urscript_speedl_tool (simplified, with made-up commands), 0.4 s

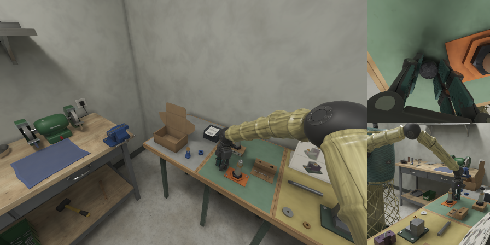R 236 701 639, 0 100 0, 34 0 -94, 31. Camera 724, 0 52 85, 100 0 0

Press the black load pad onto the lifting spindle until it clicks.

speedl(in_tool([-0.001, 0.000, -0.018, 0.00, 0.00, -0.02]), a=5)
rq_move(255)
